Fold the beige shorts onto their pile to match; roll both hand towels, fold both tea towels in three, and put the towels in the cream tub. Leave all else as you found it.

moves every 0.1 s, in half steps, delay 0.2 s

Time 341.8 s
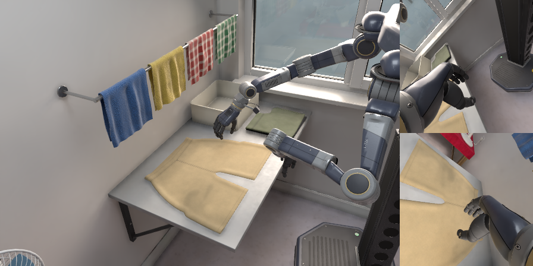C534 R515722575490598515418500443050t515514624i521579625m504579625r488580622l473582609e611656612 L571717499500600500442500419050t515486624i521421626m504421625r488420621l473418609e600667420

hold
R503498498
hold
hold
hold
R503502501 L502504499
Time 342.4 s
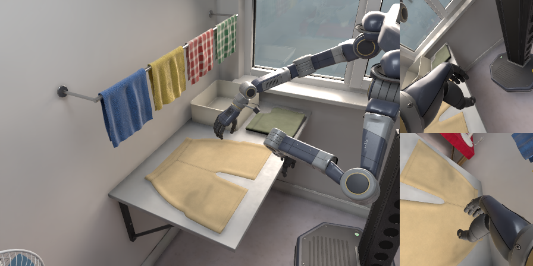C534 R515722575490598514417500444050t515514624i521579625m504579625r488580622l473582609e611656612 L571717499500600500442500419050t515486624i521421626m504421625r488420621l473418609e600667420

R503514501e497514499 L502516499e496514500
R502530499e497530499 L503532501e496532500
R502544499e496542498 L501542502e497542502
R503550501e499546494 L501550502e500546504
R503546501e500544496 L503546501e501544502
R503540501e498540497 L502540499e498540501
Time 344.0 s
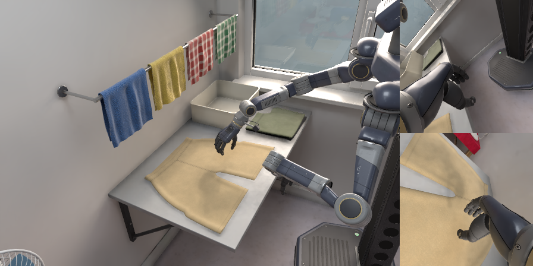C534 R515746575490598514417500444050t515514624i521579625m504579625r488580622l473582609e611680612 L571741499500600500442500419050t515486624i521421626m504421625r488420621l473418609e600691420

hold
B504502501
B512505502
B521508504
B529511506
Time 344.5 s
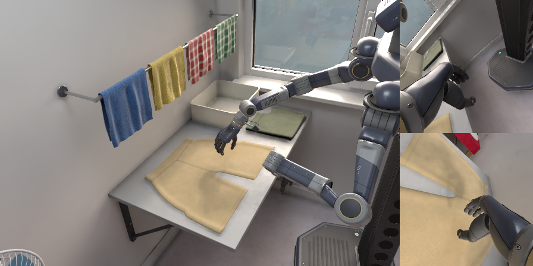C534 R514746575490598514418500443050t515514624i521579625m504579625r488580622l473582609e611680612 L571741499500600500442500419050t515486624i521421626m504421625r488420621l473418609e599691420

B536515507
B542517508
B547519509
B551521509
B552522510
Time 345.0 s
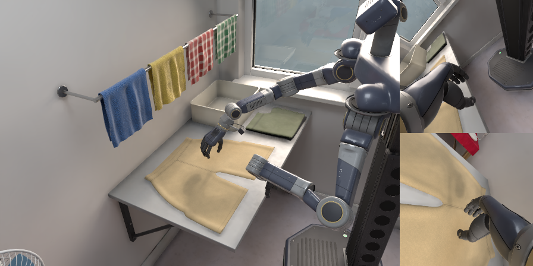C534 R494746570490598514419500442050t515514624i521579625m504579625r488580622l473582609e590680608 L553741495500600500444500417050t515486624i521421626m504421625r488420621l473418609e583691416

B553521510
B552521510
B549520509
B545518509
B540516508
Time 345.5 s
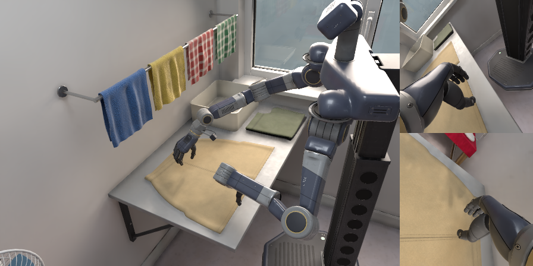C534 R461746559489598514421500439050t515514624i521579625m504579625r488580622l473582609e555680602 L522741487500600500447500415050t515486624i521421626m504421625r488420621l473418609e556691409

B534514506
B526510505
B517507503
B508504502
hold
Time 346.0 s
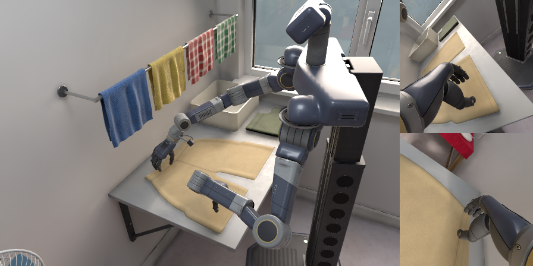C534 R437746551489598514423500436050t515514624i521579625m504579625r488580622l473582609e531680596 L500741480500600500449500414050t515486624i521421626m504421625r488420621l473418609e537691404

hold
hold
hold
hold
hold
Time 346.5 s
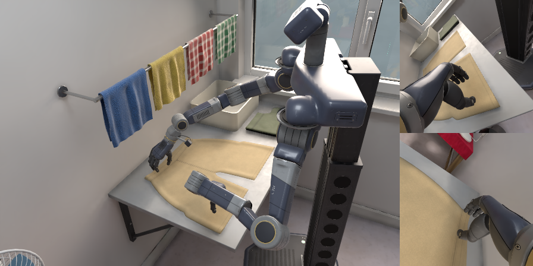C534 R436746550489598514423500436050t515514624i521579625m504579625r488580622l473582609e528680595 L499741479500600500450500414050t515486624i521421626m504421625r488420621l473418609e535691403

hold
hold
hold
R500500500 L502502499
R489512493 L498520489
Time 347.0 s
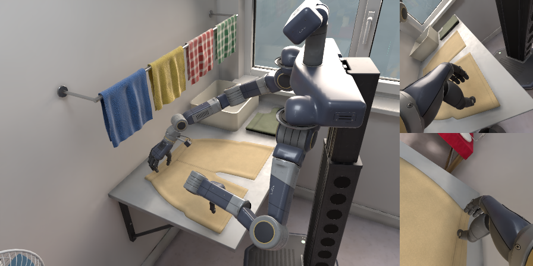C534 R436746550489598513423500436050t515514624i521579625m504579625r488580622l473582609e528680595 L499741479500600500450500414050t515486624i521421626m504421625r488420621l473418609e535691403

R477524488 L498538480
R474528487 L498542476
R476524486 L496540477
R480522489 L498536480
R484522493 L501532486
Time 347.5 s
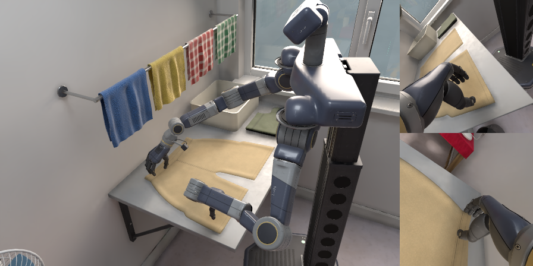C534 R431751548489598513423500436050t515514624i521579625m504579625r488580622l473582609e524680589 L498748476500600500450500414050t515486624i521421626m504421625r488420621l473418609e537692403

R491520496 L501526490
R494516497 L501522495
R499514498 L501518497
R503514501 L500516500
R504512502 L501514502
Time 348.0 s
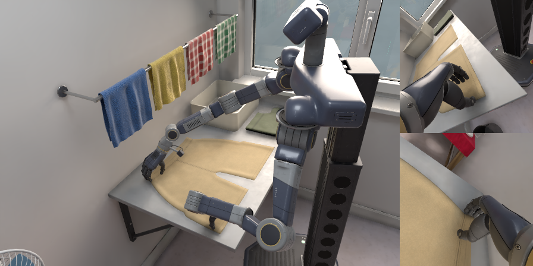C534 R426757545489598514423500436050t515514624i521579625m504579625r488580622l473582609e521681580 L498757472500600500450500414050t515486624i521421626m504421625r488420621l473418609e540694404

R503508501 L503512501
R503506501 L503508501
R502506499 L503504501
Lm500499500
Rt500501500
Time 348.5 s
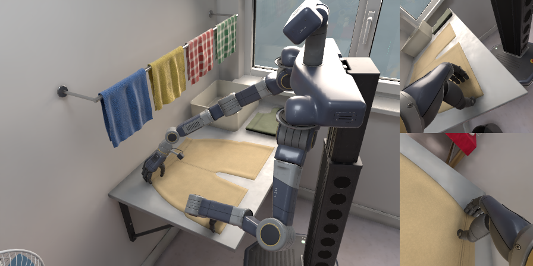C534 R426760545489598513423500436050t515514624i521579625m504579625r488580622l473582609e520683577 L497760472500600500450500414050t515486624i521421625m504421625r488420621l473418609e540695405

L500502500
hold
Rt500502500
R505504501 L500504500
R505506501 Lm499499501
Rt500502500i500501500 L503506501
R503508501 L503508501
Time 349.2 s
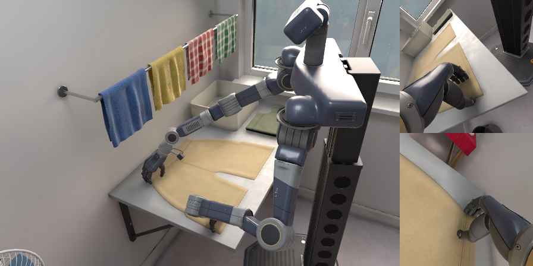C534 R426760545489598513423500436051t515513624i521579625m504579625r488580622l473582609e520683576 L497761472500600500450501414050t515486624i521421625m504421625r488420621l473418609e540696405

Rt500502500 L500508500i501500500
Ri501502500 Li501499500m500498501
Rt501503500 Lm500497501
Li501499500
R505508501t500505500i500499501m500497500r500498500l500498500 Lt500499500m500499500r500503500l500504500
R506506503t501513499i500494500r500494500l500494500 L501506502t500489499i500505500m500502500r500507500l500507500
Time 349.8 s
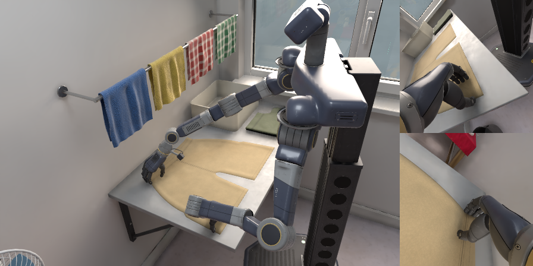C534 R426760545489598513423500436051t515513624i521579625m504579625r488580622l473582609e520682576 L498761472501600501450501414050t515486624i521421625m504422625r488420621l473418609e540696405

R509506504t502526495i500487498m500494498 L504504502t501478496i500511499m500506499
R510506506t503537489i499479496m500490498r499494500l500495500 L505504504t503468491i499518497m500509498e496496498
Rt503533488i499481495m500489497r499494500l500494500 L502504503t503469489i500520496m500511498r500504500l500504500
R507502505t502517494i500487497m500490499r500492500l500492500 L504502502t502480493i500516497m500510499r500506500l500506500
R507500505t500501501i500494500r500492500l500492500 L506500503t500495499i500509498m500507500r500508500l500508500
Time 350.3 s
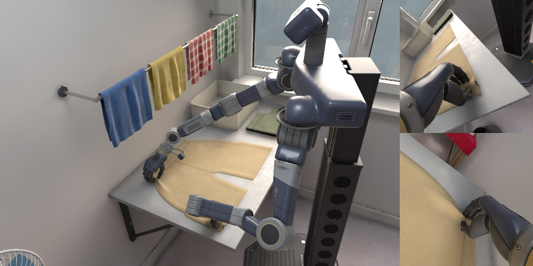C534 R427761546489598513423500436009t517543618i520563623m504570624r487573622l472575609e521683577 L498761473501600501450501413014t517460619i520433624m504429623r488427622l472425609e540695405

R509500504t499497503i500496500m500497501r500493500l500493500 L506500503t499502503i500506500m500504501r500508500l500508500
R510502506t499495503i500496500m500497501r500494500l500494500 L505502504t499504503i500504500l500506500
R508502507t499494503i500498500r500495500 L505502504t499508504i500502500m500500501r500502500l500502500
R508502507t500496502l500497500 L505502504t498514506i500495502m500497502
R510502506r500497500l500498500 L506502506t498517505i500495502r500498500l500497500
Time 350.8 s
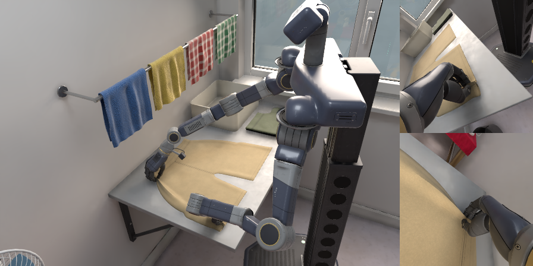C534 R428761546488598513423499436005t516542620i521560624m504563624r487562622l472564609e522683579 L498761474500600500450500413002t517456619i521440624m504438623r488437622l472436609e540695405

R510502506t500501500i500498500m500499500l500498500 L506502506t499510503i500498502m500500502r500501500l500501500
R507502505t501509497i500493499m500496499r500498500 L506504506t500494499i500502500m500501500r500504500l500504500
R507502505t502518493i500489497m500494498l500499500 L506504506t502481494i500507498m500504499
R508502507t503523488i500485494m500492497r500498500l500498500 Lt504469487i500513495m500507497r500504500l500504500
R508504507t503524488i499485494m500492497r500498500 L505504504t504471485i500514494m500508497
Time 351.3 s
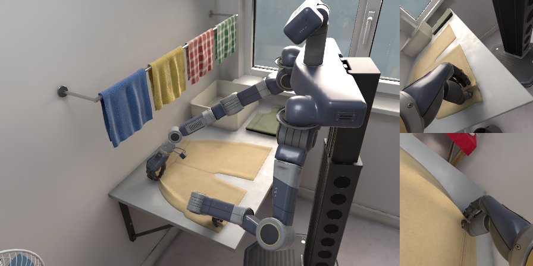C534 R429761547488598513423499436003t516541621i521558624m504560624r487559622l472561609e523684581 L499761475500600500450500413011t515465624i521440625m504439625r488439622l472437609e540696406

R508504507i499484494r500497500l500498500 L506502506i499514494r500502500
R510504506t503524488m500491497 L506502506l501501500
R508504507t503524487i499482493l500498500 L506502506t503476487i499515494m500506498r500502500l501502500
R508504507t503525487m501490497r500498499l500498500 Lt504476487
Rr500498499 L502502503t504475487
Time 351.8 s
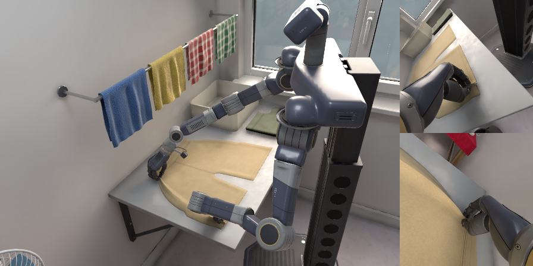C534 R430761548488598513423499436001t516543621i521559625m504559624r487556622l472558609e524684582 L500761476500600500450500414000t515456621i520441624m504442623r488442622l472440609e540696406

Ri501481492l501498500 Li499516494m501507498r500501500l500501500
Rt504526486m500490496r500498500
Lt504475486i499517493r500502500l500501500
Lt504474486i499518493m500507497l500501500
Rt502527486r500498500
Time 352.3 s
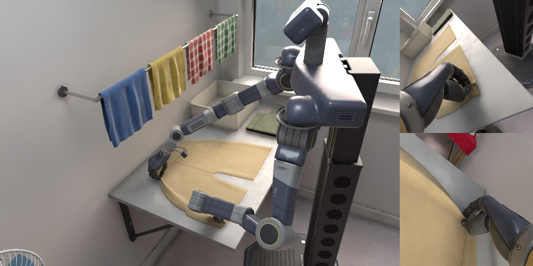C534 R430760549488598513423499436001t517543622i523558625m504558625r487554622l473555609e524685583 L500761476500600500450500414000t516455621i521441624m505443624r488444622l473442609e540696406

Ll500501500
Rl500499500 L503504501
Ri497480492 Lm500508497
Rm501490495
Lr500501500
Rt501528485m501489495l500499500
Rr500499500
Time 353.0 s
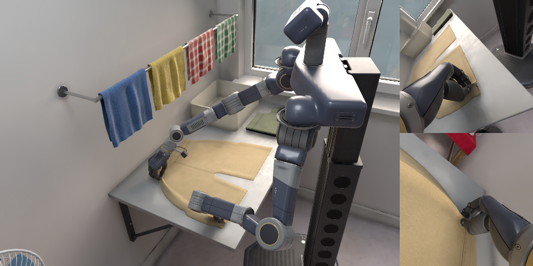C534 R430760549488598513423499436000t519543622i526557625m504558625r487552622l473554609e524684583 L500761476500600500450500414000t516455622i521442625m504443624r488445622l473444609e540696406

R507502500 L503496501
R508496502 L504482502
R508488502e500490512 L506470506t503473485r500501499l500501500
R506480503t500526487i493482493m501490496e499488514 L508462509i499519492
R506476506t499519492i494486495m501493497 L510460513
R506478506t498511496i496489496m501495498 L511460515r500501500
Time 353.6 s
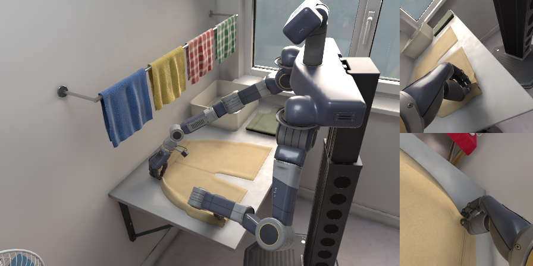C534 R431759549489598513423500436000t519543622i526557625m504557625r487552622l473553609e525684585 L501756477500600500450500414000t516455621i521441625m504444624r488446622l473444609e540695405

R506480506i499488496r500499500l500499500 L512460516498500501500t502473485
R506480506 L513462518493500504500
R507480508 L515460521490500506500
R508480509 L519458528488500507500m501508496
R508478509 L521458532488500507500e461486509
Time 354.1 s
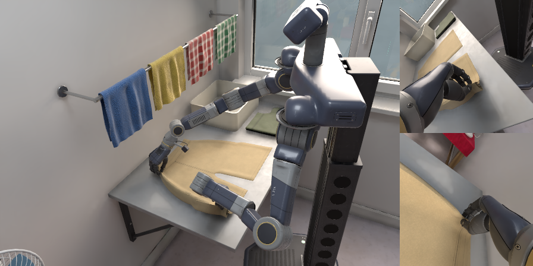C534 R432753551489598514423500436000t518542623i521558626m504556625r487551622l473552609e526682589 L503745482498600496450496414000t518454622i524441625m504444624r488447621l473445609e538694404

R506478510 L521458536488500507500e455488514
R506478510 L523458540490500506500e451490524
R507480512 L524458542490500506500
R508482509 L522464534491500505500
L513482518496500505500
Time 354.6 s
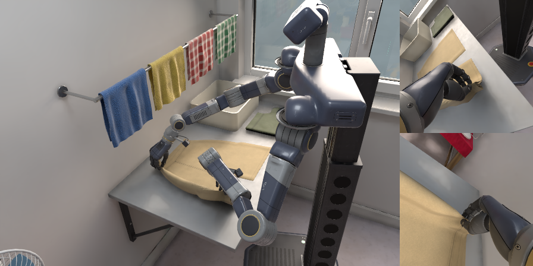C534 R433748553489598514423500436000t517542623i521558626m504556625r487551622l473552609e528681593 L508733491492599485450483415000t518454622i524441625m504444624r488447621l473445609e527691408

hold
hold
hold
hold
hold
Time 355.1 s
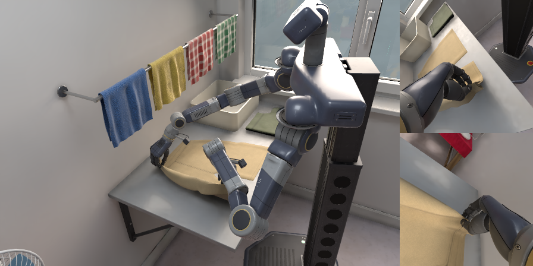C534 R434746554489598513423500436000t517542623i521558626m504556625r487551622l473552609e528680595 L510730494489598482451479415000t518454622i524441625m504444624r488447621l473445609e521689411

hold
L503498498
hold
hold
L503500501
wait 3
B500498500
B497491500
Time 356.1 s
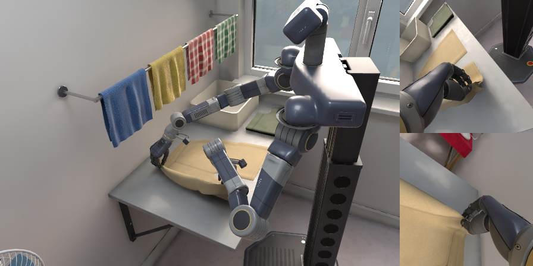C534 R434746554489598513423500436000t517542623i521558626m504556625r487551622l473552609e528680595 L510730494489598482451479415000t518454622i524441625m504444624r488447621l473445609e521690411

B493478500
B490465500
B488454501
B485447501
B484444500
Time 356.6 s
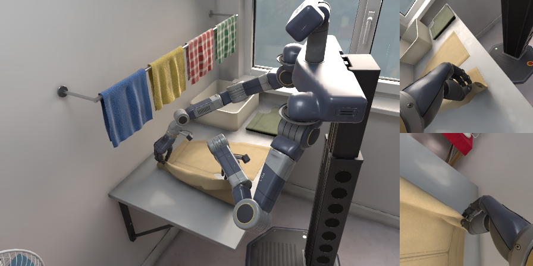C534 R439746564489598514423500436000t517542623i521558626m504556625r487551622l473552609e533680604 L515730504489598483451480415000t518454622i524441625m504444624r488447621l473445609e525690420

B484444500
Rm500495498 B485448501
B487456501
B491466500
L499500494 B494478500
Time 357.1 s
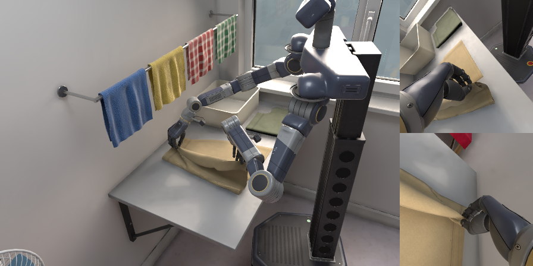C534 R453746593489598513423500436000t517542623i521558626m504556625r487551622l473552609e546680631 L530730533489598482451479415000t518454622i524441625m504444624r488447621l473445609e540690447

hold
hold
hold
hold
hold
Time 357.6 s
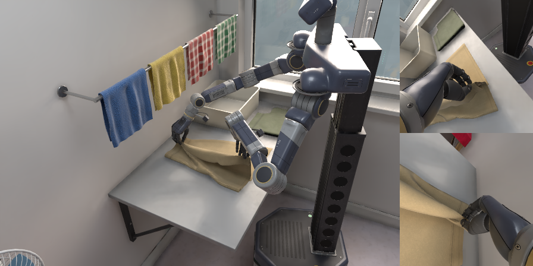C534 R456746599489598513423500436000t517542623i521558626m504556625r487551622l473552609e550680641 L532730540489598482451479415000t518454622i524441625m504444624r488447621l473445609e544689457

hold
hold
hold
hold
hold
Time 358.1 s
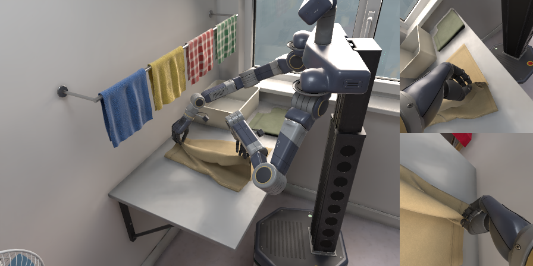C534 R456746600489598513423500436000t517542623i521558626m504556625r487551622l473552609e551680641 L533730540489598482451479415000t518454622i524441625m504444624r488447621l473445609e544690457

hold
hold
R505498504 L520500526497500502500
R507500505 L536502551493500504500
R508502507 L541504559491500505500
